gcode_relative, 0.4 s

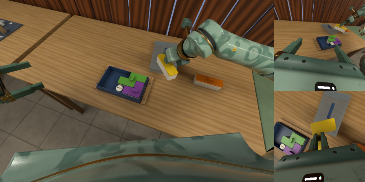R 487 -175 146, 52 14 -84, 25 -97 0, 11. L 391 327 211, 60 -75 -29, -78 -63 0, 110. Base. Camera 141 -5 509, 47 -4 -88, -8 -100 0

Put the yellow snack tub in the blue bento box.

T1 G91 G1 X-2.2 Y78.8 Z-1.5 A-0.2 B-0.1 C-14.6 S6.4
